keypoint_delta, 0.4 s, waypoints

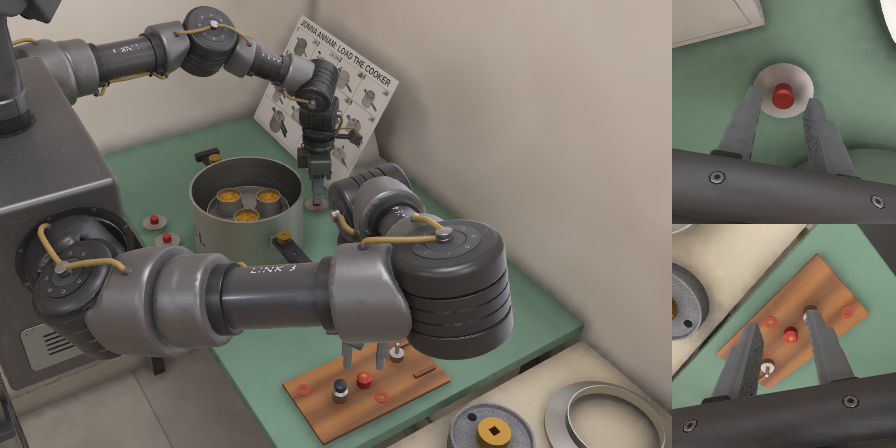R 68 792 686, 0 100 0, -100 0 1, 35. L -10 948 1305, 0 100 0, 11 0 -99, 34. Base. Camera 988, 2 62 78, 100 -3 0

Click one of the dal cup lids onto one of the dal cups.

R500500500 L499519501501499499501499499 B500500500
